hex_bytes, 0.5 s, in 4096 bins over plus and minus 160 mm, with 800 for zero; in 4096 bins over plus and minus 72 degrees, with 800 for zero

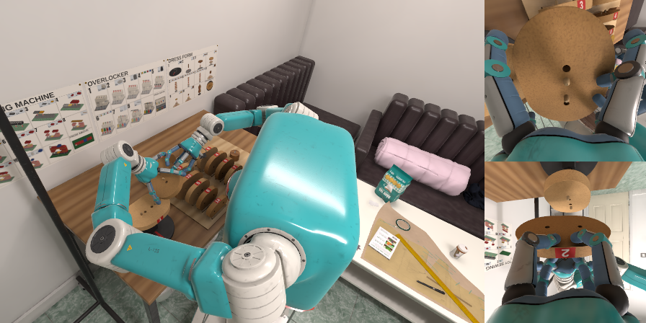R -164 656 692, -57 56 -59, 22 -60 -77, 27, tips 0 -19 121, 20 0 122, 0 21 122, -21 0 122. L -194 683 662, 45 79 42, -6 -44 90, 126, tips 0 90 112, 90 0 112, 0 -90 112, -90 0 112. Base. Camera 917, 9 65 76, 99 -13 0

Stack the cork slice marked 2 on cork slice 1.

800800800800800800E7480080080080080D7F38008007E98008008007FD7FC8457FA7FE8020008007B98357B780083780083E82883F800832800800800
